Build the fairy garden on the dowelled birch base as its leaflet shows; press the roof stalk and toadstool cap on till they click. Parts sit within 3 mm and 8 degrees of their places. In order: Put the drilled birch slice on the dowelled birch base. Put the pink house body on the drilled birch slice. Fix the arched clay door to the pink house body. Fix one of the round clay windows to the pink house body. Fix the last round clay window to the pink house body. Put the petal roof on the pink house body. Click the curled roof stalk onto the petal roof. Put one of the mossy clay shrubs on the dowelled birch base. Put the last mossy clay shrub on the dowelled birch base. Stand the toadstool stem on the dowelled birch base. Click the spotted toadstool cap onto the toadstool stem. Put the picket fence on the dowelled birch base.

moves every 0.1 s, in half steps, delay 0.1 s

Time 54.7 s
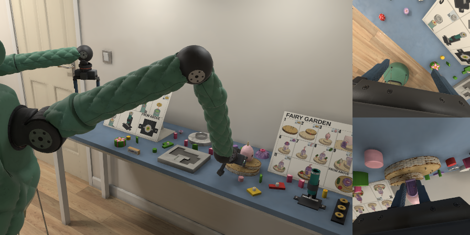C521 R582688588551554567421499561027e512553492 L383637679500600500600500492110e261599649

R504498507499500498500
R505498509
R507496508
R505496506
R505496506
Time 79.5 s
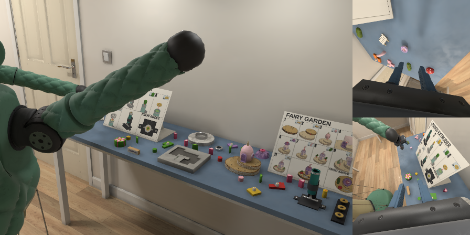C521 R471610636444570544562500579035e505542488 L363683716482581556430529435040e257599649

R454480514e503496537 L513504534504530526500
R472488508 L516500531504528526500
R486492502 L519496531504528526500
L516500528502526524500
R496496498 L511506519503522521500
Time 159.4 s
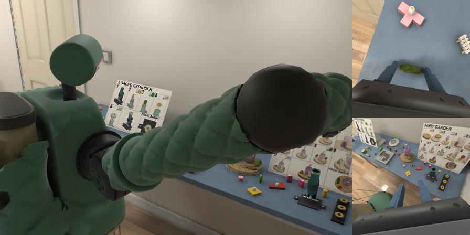C521 R608606486492570571599500511035e534539351 L343700743516594530588500453070e280635613

hold
L500496497502500499497
hold
L499496498500500500500
L499494498500500500497
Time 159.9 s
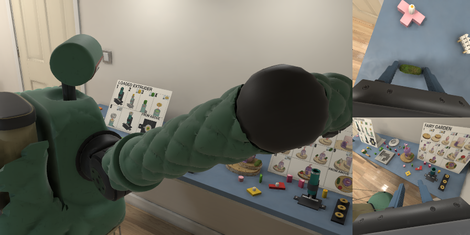C521 R608607486492570571599500511035e534539351 L344701743516594531588500453067e280635613

hold
L500496497500500500497
hold
L500496497500500500497
hold
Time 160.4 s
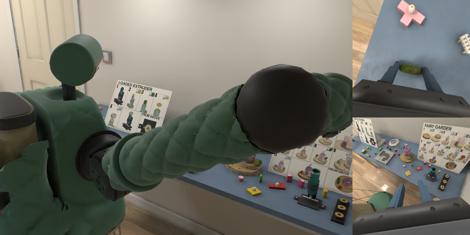C521 R608607486492570571599500511035e534539351 L344701743516594530588500453058e280635614

L500496497500500500497
hold
L499496498500500500497
hold
L500496497500500500497
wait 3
L499484498
L502470496
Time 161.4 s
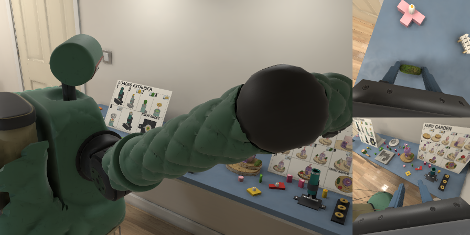C521 R608607486492570571599500511035e534539351 L344701743516594530588500453057e280635614

L513456484500504500500e498506494
L527452467498508501500
L548454445500514503500
L565464425498518504500e491498489
L574470415497520505500e491506487
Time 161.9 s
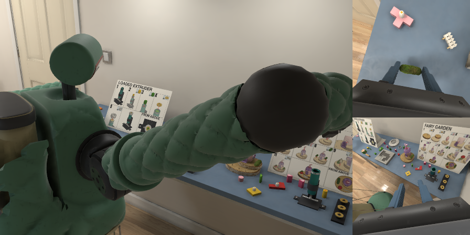C521 R608606486492570571599500511035e534539351 L349691737517594529586501448057e278635611

L574474415495520504500e494504490
L575476419497520503500e499496498
L581480419497522503500e502492506
L584484422497522503500e506488513
L588484424497522503500e513488521
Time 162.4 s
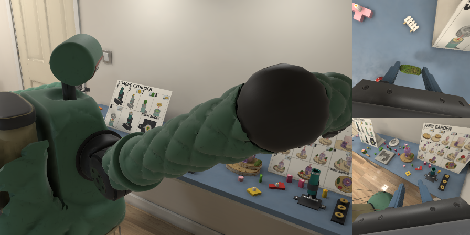C521 R608607486492570571599500511035e534539352 L370685716518596524575503433057e276636608

L587488430497520503500e518488527
L590488430497520503500e524486534
L590490430497520503500e524478537
L592490432497520503500e528476542
L591492434496520501500e535476547
